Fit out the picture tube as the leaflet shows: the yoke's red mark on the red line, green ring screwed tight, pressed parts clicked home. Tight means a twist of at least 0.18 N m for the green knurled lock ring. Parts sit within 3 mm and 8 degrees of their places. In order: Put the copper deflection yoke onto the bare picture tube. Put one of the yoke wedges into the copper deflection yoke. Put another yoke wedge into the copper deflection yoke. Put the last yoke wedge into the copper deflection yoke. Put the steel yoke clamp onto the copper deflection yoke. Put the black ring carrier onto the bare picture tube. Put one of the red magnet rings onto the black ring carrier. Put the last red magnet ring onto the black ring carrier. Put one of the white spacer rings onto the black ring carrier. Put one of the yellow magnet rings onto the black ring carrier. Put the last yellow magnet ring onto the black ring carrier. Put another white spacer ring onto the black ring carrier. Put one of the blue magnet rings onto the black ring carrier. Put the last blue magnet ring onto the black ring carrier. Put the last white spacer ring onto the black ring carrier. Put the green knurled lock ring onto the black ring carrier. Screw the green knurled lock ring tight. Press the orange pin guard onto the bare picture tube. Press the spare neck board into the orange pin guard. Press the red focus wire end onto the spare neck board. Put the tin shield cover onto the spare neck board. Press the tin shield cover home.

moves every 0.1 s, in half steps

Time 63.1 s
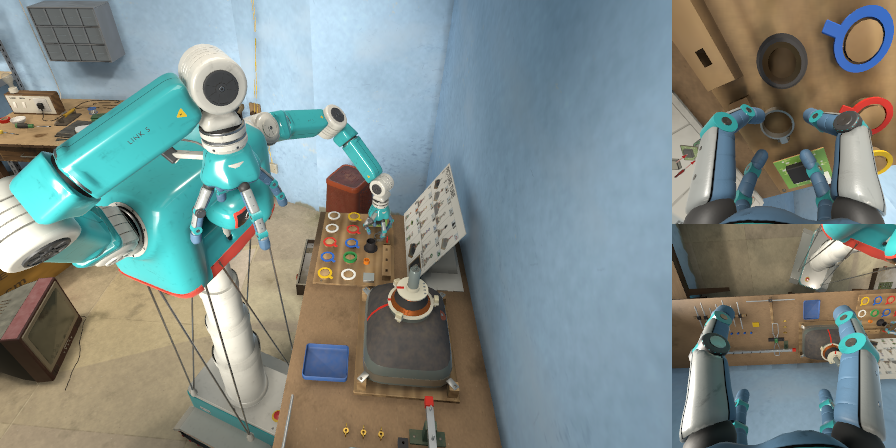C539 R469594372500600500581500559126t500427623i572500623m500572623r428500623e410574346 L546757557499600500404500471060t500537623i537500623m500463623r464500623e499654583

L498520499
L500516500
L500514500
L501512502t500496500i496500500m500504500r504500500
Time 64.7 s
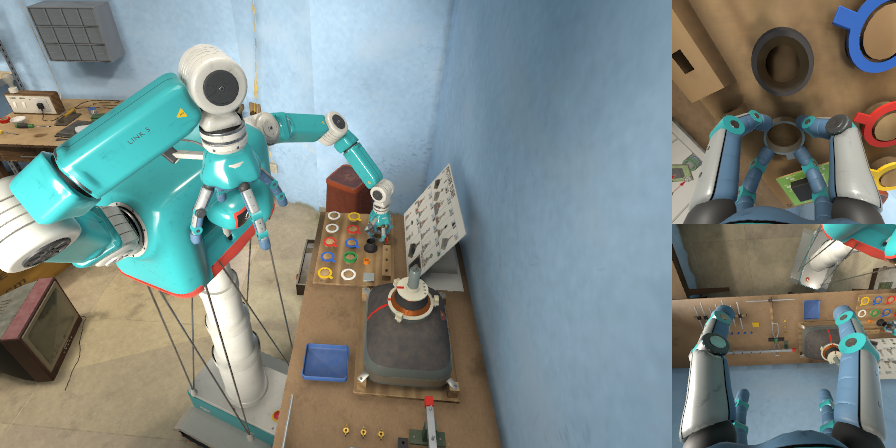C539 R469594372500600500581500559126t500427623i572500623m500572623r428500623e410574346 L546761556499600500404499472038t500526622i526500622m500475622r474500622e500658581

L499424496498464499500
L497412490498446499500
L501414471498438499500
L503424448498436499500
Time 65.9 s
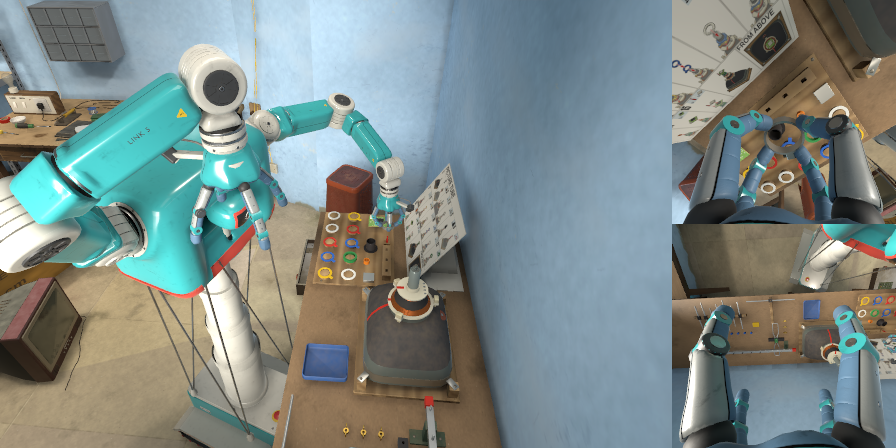C539 R469594372500600500581500559126t500427623i572500623m500572623r428500623e410574346 L549717518504600495505495400038t500526622i526500622m500475622r474500622e508642577

L505438416494434502500
L507440417494436502500
L505440418494436502500
L505440418494436502500
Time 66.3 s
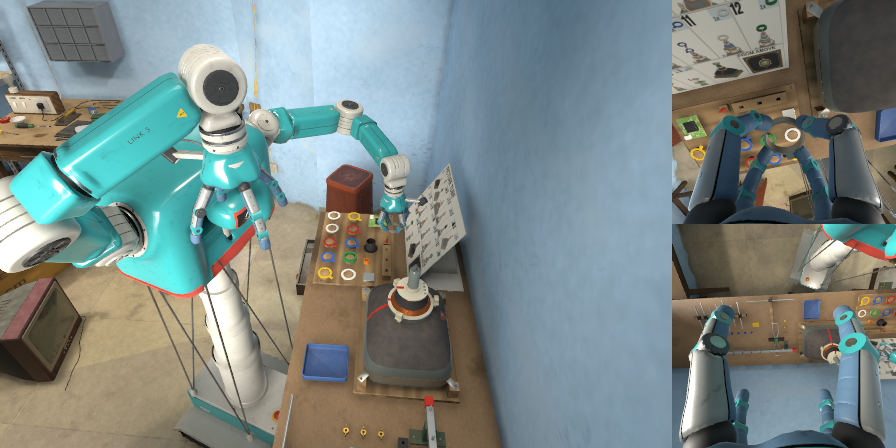C539 R469594372500600500581500559126t500427623i572500623m500572623r428500623e410574346 L551704499505600494551492415038t500526622i526500622m500475622r474500622e515643567

L505440418494436502500
L505440418494436502500
L505440418494436502500
L503440418492436502500
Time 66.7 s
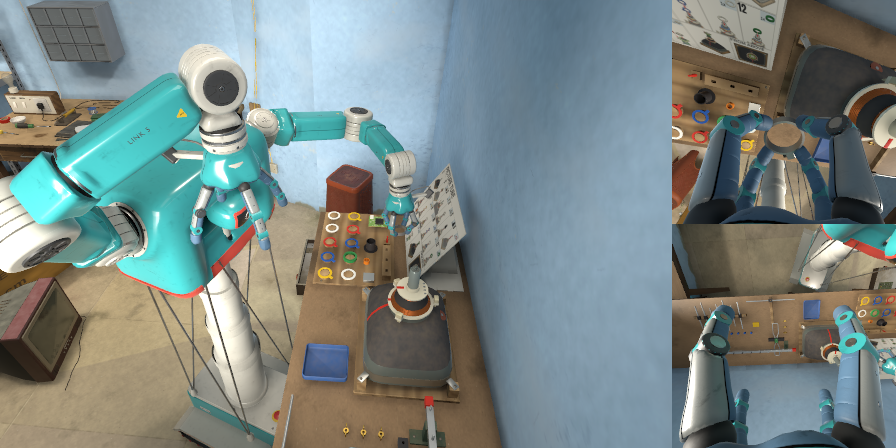C539 R469594372500600500581500559126t500427623i572500623m500572623r428500623e410574346 L552691481507599492585490449038t500526622i526500622m500475622r474500622e522642553

L503440418492436502500
L505440418492436502500
L505442416492436502500
L505448416492436502500
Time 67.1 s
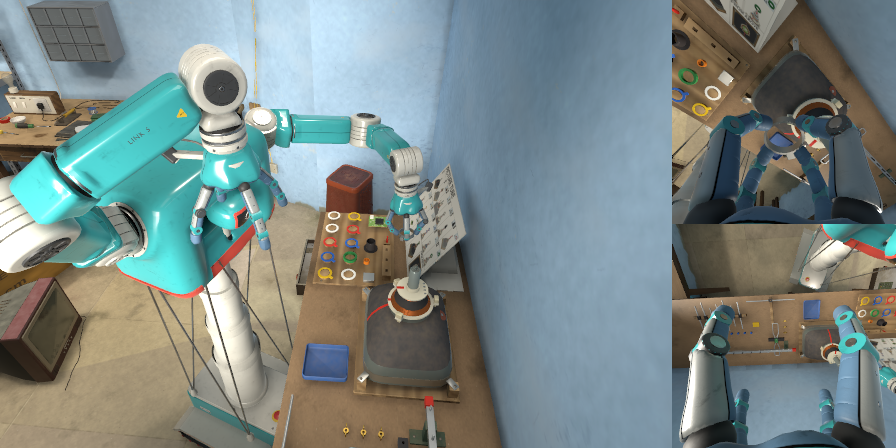C539 R469594372500600500581500559126t500427623i572500623m500572623r428500623e410574346 L553679462509599491599490495038t500526622i526500622m500475622r474500622e527639535

L506464412492438502500
L506480412493444504500
L503492425494460502500
L503500439496478501500
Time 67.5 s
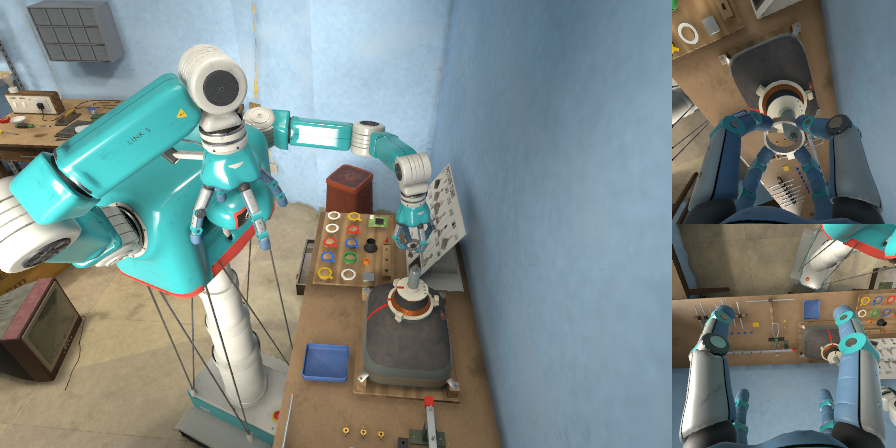C539 R469594371500600500581500559126t500427623i572500623m500572623r428500623e410574346 L555674443510599490593494535038t500526622i526500622m500475622r474500622e528637517

L502504452498490501500
L500510461
L500518475
L500526492
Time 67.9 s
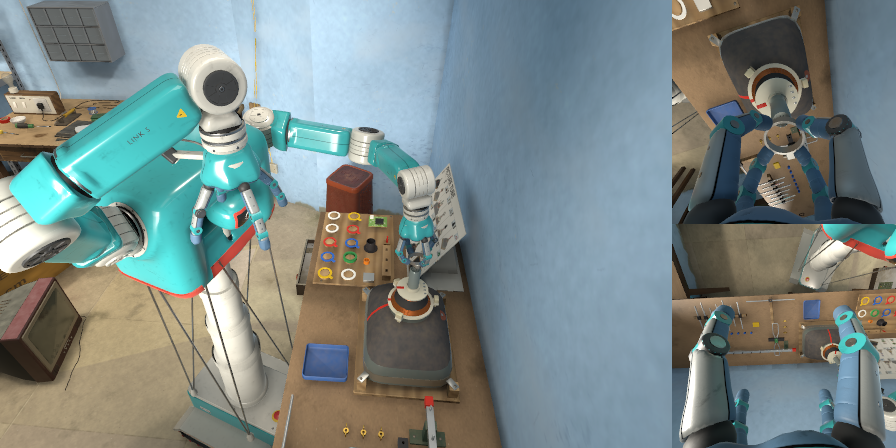C539 R469594371500600500581500559126t500427623i572500623m500572623r428500623e410574346 L555677434510599490592494539038t500526622i526500622m500475622r474500622e526637508

L499530502
L499528502
L498528501
L498530501
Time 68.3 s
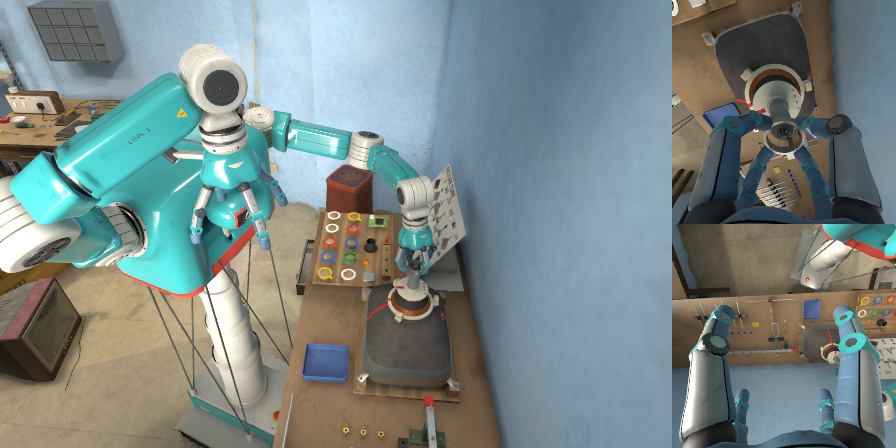C539 R469594372500600500581500559126t500427623i572500623m500572623r428500623e410574346 L555684434511599490592494539038t500526622i526500622m500475622r474500622e526641508

L498530501
L498530501
L498530501
L498528501
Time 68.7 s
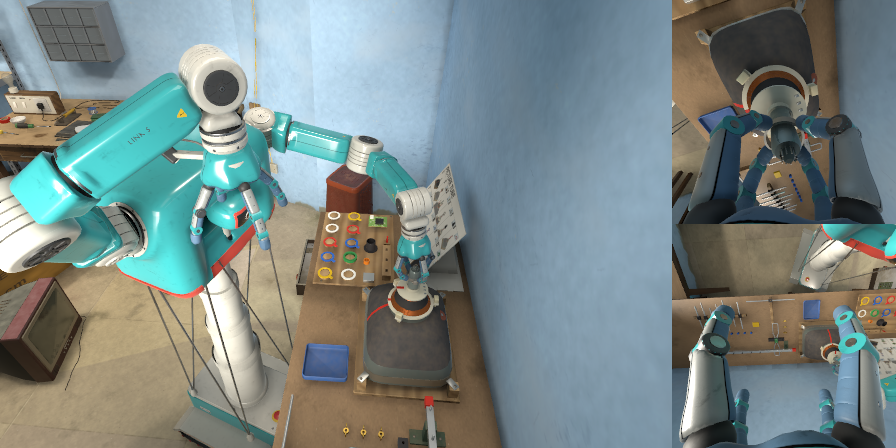C539 R469594372500600500581500559126t500427623i572500623m500572623r428500623e410574346 L555692434511599490592494539038t500526622i526500622m500475622r474500622e525644508

L499528502
L499528502
L498514501
L498502501
